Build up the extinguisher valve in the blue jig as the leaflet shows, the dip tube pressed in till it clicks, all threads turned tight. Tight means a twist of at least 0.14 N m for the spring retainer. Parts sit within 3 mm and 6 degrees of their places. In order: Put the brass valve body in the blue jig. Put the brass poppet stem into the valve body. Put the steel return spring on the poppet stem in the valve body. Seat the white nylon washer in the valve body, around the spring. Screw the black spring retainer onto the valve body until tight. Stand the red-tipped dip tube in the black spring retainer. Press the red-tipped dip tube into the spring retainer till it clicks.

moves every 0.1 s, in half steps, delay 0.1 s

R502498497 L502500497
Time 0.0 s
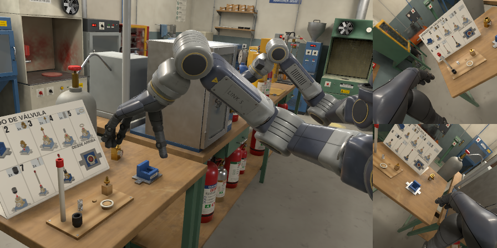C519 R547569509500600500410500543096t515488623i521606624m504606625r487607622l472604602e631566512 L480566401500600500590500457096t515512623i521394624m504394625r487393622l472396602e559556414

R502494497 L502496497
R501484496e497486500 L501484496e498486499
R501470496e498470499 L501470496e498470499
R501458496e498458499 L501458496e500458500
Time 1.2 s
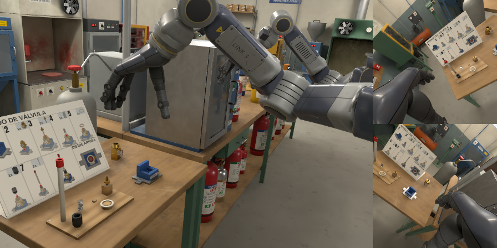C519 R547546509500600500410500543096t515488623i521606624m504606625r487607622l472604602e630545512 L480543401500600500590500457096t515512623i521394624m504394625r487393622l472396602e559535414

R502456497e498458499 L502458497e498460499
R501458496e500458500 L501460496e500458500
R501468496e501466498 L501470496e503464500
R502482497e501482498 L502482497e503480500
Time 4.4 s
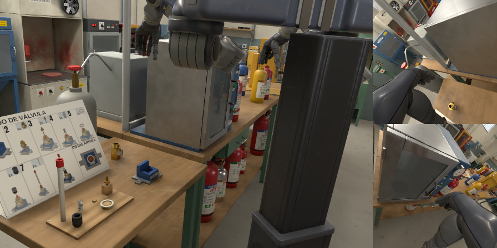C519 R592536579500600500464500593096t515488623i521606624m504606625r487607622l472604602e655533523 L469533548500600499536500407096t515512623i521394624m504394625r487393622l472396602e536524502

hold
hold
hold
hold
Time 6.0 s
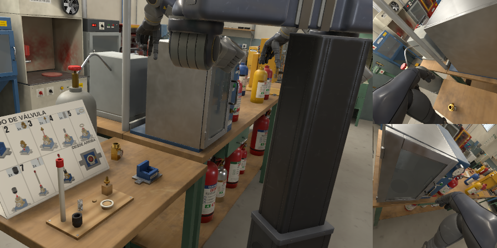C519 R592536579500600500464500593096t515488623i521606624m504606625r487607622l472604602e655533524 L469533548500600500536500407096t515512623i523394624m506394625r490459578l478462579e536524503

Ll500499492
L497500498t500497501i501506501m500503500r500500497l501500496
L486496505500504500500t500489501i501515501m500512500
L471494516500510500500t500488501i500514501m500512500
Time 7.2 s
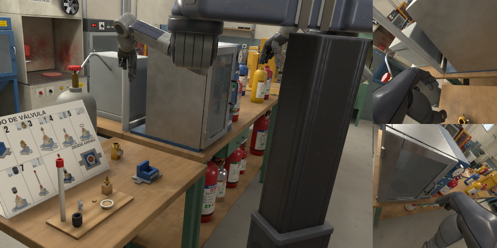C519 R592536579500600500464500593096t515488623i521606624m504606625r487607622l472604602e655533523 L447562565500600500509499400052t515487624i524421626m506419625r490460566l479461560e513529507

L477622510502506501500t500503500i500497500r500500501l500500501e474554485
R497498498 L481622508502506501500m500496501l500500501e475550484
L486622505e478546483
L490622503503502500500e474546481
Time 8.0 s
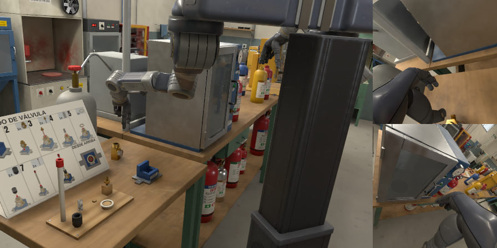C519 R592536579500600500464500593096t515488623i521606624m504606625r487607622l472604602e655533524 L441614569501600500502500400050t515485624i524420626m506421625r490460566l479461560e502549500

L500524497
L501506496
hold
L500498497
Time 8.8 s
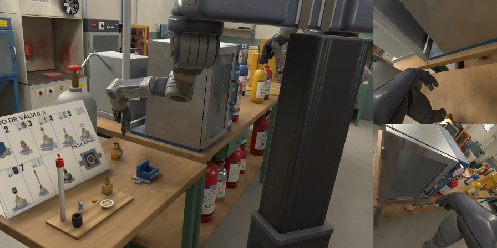C519 R592536579500600500464500593096t515488623i521606624m504606625r487607622l472604602e655533524 L441619569500600500503500400050t515485624i524420626m506421625r490460566l479461560e500552499

L478490453
L468496436
L470506443
L480510463
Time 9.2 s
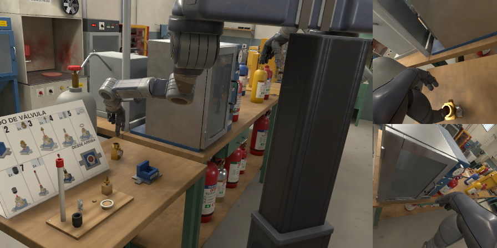C519 R592536579500600500464500593096t515488623i521606624m504606625r487607622l472604602e655533524 L436618559500600501503501400050t515485624i524420626m506421625r490460566l478461560e500554498

L490508480
hold
hold
hold
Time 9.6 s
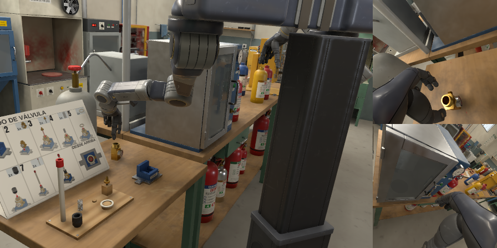C519 R592536579500600500464500593096t515488623i521606624m504606625r487607622l472604602e655533524 L434620555500600500503500400050t515485624i524420626m506421625r490460566l478461560e499555497

hold
hold
L500498497
L499496494
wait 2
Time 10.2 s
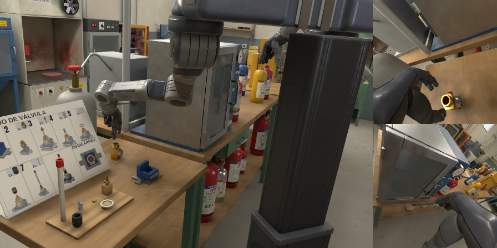C519 R592536579500600500464500593096t515488623i521606624m504606625r487607622l472604602e655533524 L434619555500600500503500400050t515485624i524420626m506421625r490460566l478461560e499555497

hold
L500514500
L502528501
L500530500
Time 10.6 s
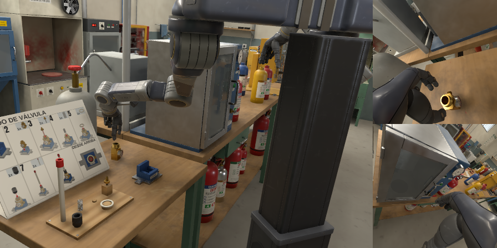C519 R592536579500600500464500593096t515488623i521606624m504606625r487607622l472604602e655533524 L434622555500600500503500400050t515485624i524420626m506421625r490460566l478461560e499555496

L500526497e488500499
L500528497
L501532498
L500530497
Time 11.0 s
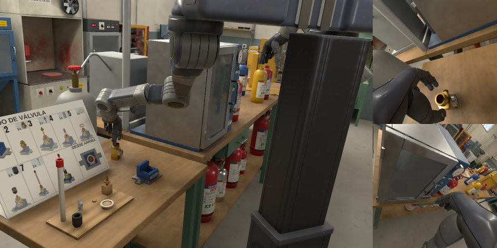C519 R592536579500600500464500593096t515488623i521606624m504606625r487607622l472604602e655533524 L434628556500600500503500400050t515485624i524420626m506421625r490460566l478461560e497556496

L500520497
L500510497
hold
hold
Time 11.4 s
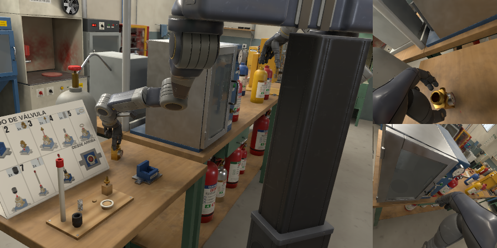C519 R592536579500600500464500593096t515488623i521606624m504606625r487607622l472604602e655533524 L434632556500600500503500400050t515485624i524420626m506421625r490460566l478461560e495558494

hold
Lt500491500i500508500m500509500
Lt500487500i500512500m500512500
Lt500488500i500512500m500512500
Lt500490500i500511500m500507500
Lt500502500i500506500m500500499
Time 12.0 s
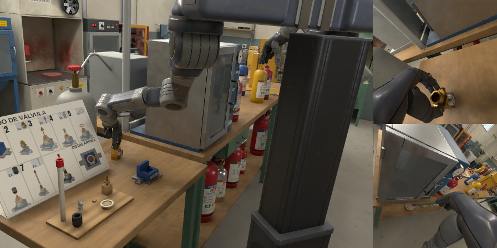C519 R592536579500600500464500593096t515488623i521606624m504606625r487607622l472604602e655533524 L434632556500600500503500400030t515475624i524431626m506430626r490460566l478461560e495558494

Lt500496499i500502499m500505498
Lt501485495i499506497m500510496r500500497l500500498
L501500496t502474491i498510496m500514495l501500497
L501492496t503472490i498511496m499516494r500500497
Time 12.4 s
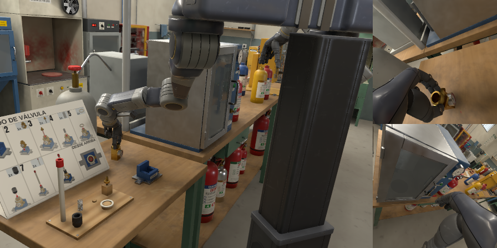C519 R592536579500600500464500593096t515488623i521606624m504606625r487607622l472604602e655533524 L434632556500600500503500400027t515475624i524436625m506430626r490460566l478461559e495558494

L501478498r500500497l501499497
L512452487500502500500t502474491i498513496m499517493r500500497
L536426465500506500500r500500497l500500498e562496511
L563422442500510500500r500500497l500500498e580504503
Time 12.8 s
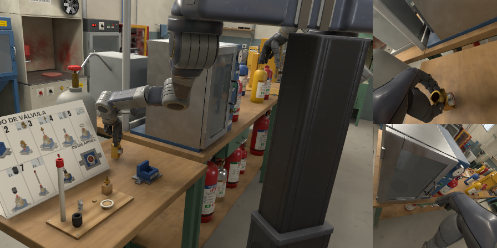C519 R592536579500600500464500593096t515488623i521606624m504606625r487607622l472604602e655533524 L435628555500600500502500400024t516472624i523436625m505430626r490460561l479460555e499558495

L581436426500514500500e588514486
L591458416500514500500i499512496m501517493r500499497l500499498e586524472
L593476412498516499500e584528461
L592488411498516499500e576528452
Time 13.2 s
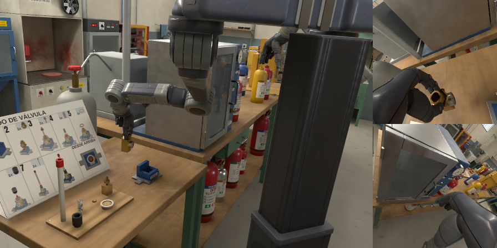C519 R593536579500600500464500593096t515488623i521606624m504606625r487607622l472604602e655533524 L451614540499600501493501400024t515472624i523436625m505430626r490460558l479460553e519561492

L588496413500514497500t502474491i498514496m500513496r499499499l500499499e574526445
L575504426500512497500e558520449
L551510448498510499500e539512462
L527510470m499512495r500499499
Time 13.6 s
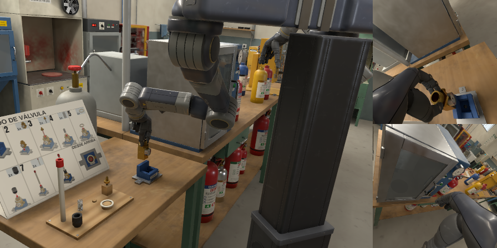C519 R592536579500600500464500593096t515488623i521606624m504606625r487607622l472604602e655533524 L469613522499600501483501401021t515472624i524436625m507434625r490458557l478459552e535567479

L510506487
hold
hold
hold
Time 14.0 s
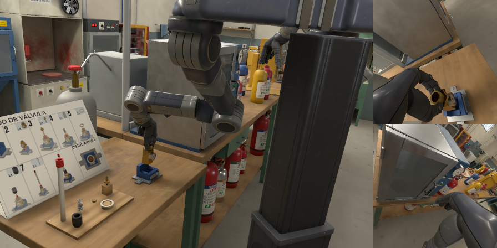C519 R592536579500600500464500593096t515488623i521606624m504606625r487607622l472604602e655533524 L473615519499600500481500402021t514472624i524437625m506434625r490458556l478458551e538567476

L501500496507506498500t504474491r500499500
L502502494512508497500
L500504493511508498500
L498504496508506499500
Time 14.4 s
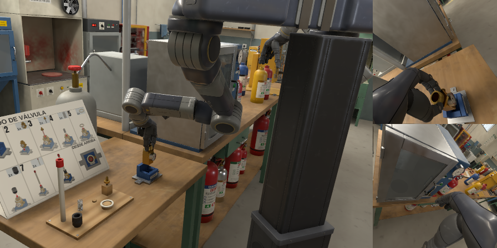C519 R592536579500600500464500593096t515488623i521606624m504606625r487607622l472604602e655533524 L473616518501600505478505403021t515472624i524436625m506435625r490457556l478458551e537568476

L500510497506504499500
L500516497
L500520497
L500524497
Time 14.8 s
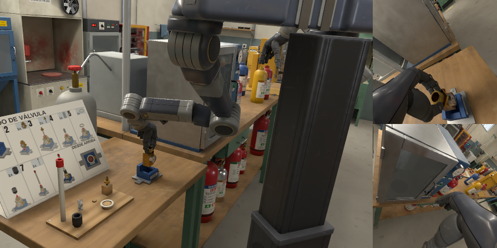C519 R592536579500600500464500593096t515488623i521606624m504606625r487607622l472604602e655533524 L473619519502600509474509404021t515472624i524436625m506435625r490457556l478458551e536570475

L500526497
L500526497
L500522497e499500502
L500516497
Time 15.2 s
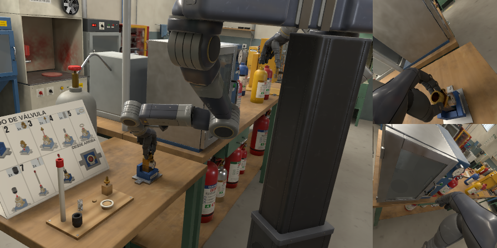C519 R592536579500600500464500593096t515488623i521606624m504606625r487607622l472604602e655533524 L473625519501600509474509404021t515472624i524436625m506435625r490457556l478458551e535571473

hold
hold
L500502497t503480494i498511497m500509497
L500504497t501493498i499504499m500503499
Lt500501500i500499500m500499500
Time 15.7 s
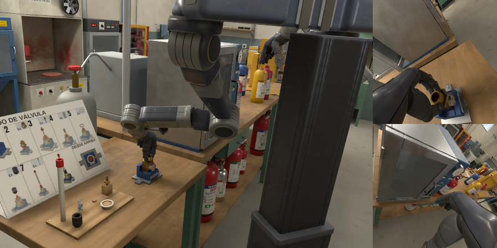C519 R592536579500600500464500593096t515488623i521606624m504606625r487607622l472604602e655533524 L473627519501600509474509404022t515472624i524436625m506434625r490457556l478458551e535571474

Lt500502500i500498500m500498500
L500500497t500503500i500497500m500497500
L500496497t500504500i500496500m500496500
L500488497t500510501i500490500m500491500r500502503l500501501
L496478492500496500500t500508501i500492500m500494500r500503504l501502505
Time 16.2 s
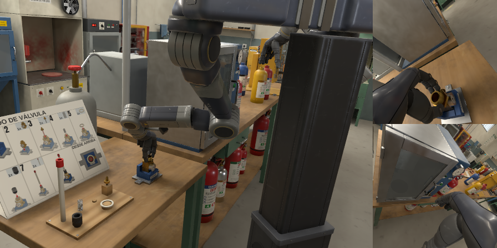C519 R592536579500600500464500593096t515488623i521606624m504606625r487607622l472604602e655533524 L473626519501600509474509404031t515476624i524432626m506430625r490457556l478458551e535571473

L479466472498474499500t500504500r500502507l500501504
L461462448497452500500l500501503e521474518
L446474429496432499500r500500504l500500502e524466528
L435488416494418498500e516460535
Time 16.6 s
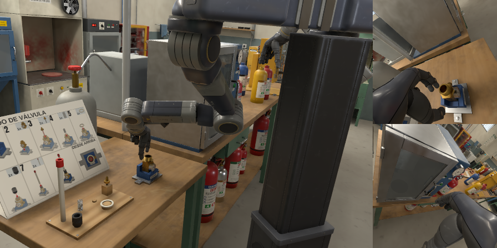C519 R592536579500600500464500593096t515488623i521606624m504606625r487607622l472604602e655533524 L467619511499600508500508400042t515482624i524425626m506425625r490460563l478460556e538568475

L430498410494412498500r500500502l501500502e504458541
L427504410495412496500e491458546
L429508412495414496500l500500502e476460549
L432512417495420496500e464462551
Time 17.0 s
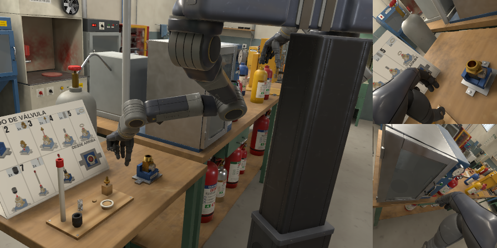C519 R592536579500600500464500593096t515488623i521606624m504606625r487607622l472604602e655533524 L452619493499600503561503421042t515482624i524425626m506425625r490460566l479460558e539559484

L450516437497440498500
L467518460498462499500
L484512481497482500500
L495504494499494502500l501501500
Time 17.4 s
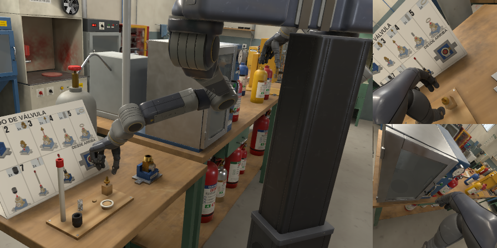C519 R592536579500600500464500593096t515488623i521606624m504606625r487607622l472604602e655533524 L442623481500600501587500451042t515482624i524425626m506425625r490460566l478460559e532554492

hold
L500500497
hold
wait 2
L497502498
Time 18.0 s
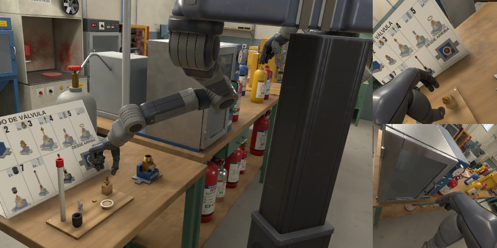C519 R592536579500600500464500593096t515488623i521606624m504606625r487607622l472604602e655533524 L442623481499600500588501452042t515482624i524425626m506425625r490460566l479461559e532554492

hold
hold
hold
L501506498t500496501i500506500m500505500
L502514501500500497500
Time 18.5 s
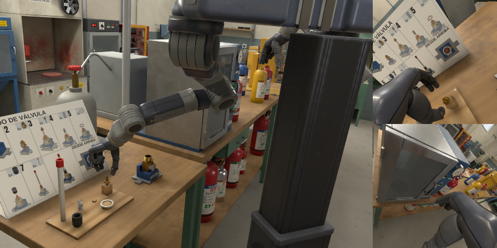C519 R592536579500600500464500593096t515488623i521606624m504606625r487607622l472604602e655533524 L442623481499600500588501452042t515482624i524425626m506425625r490460566l479461559e532554492

L502524501t500495500i500506500m500505500
L498530499t500494500i500505500m500505500
L500528497t501492498i499504499m500504499
L500522497t503474492i498513496m500512495r500500498l500499498
